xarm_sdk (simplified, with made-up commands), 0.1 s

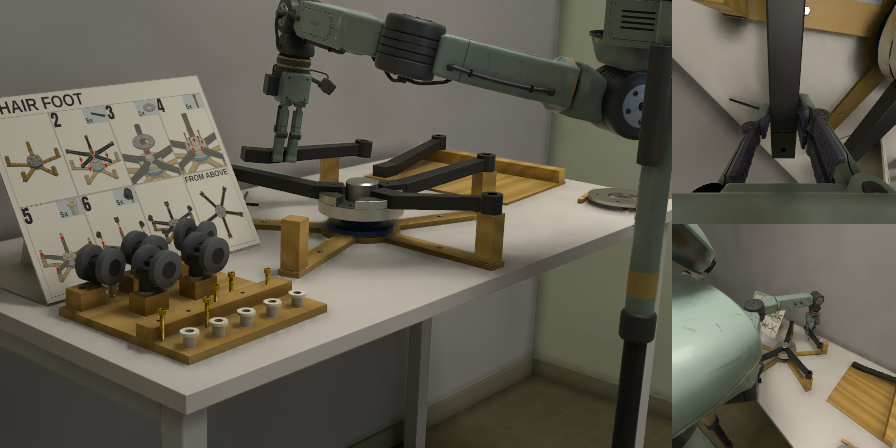R 817 171 110, 7 11 -99, -87 50 0, 32. Base. Camera -555 1611 513, 63 -73 -26, -75 -66 3
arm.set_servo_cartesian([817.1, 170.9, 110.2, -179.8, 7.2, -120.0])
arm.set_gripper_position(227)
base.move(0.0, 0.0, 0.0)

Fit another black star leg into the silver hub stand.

arm.set_servo_cartesian([790.1, 165.1, 128.2, -181.5, 5.4, -102.2])
arm.set_gripper_position(0)
base.move(-0.1, 0.0, 0.0)
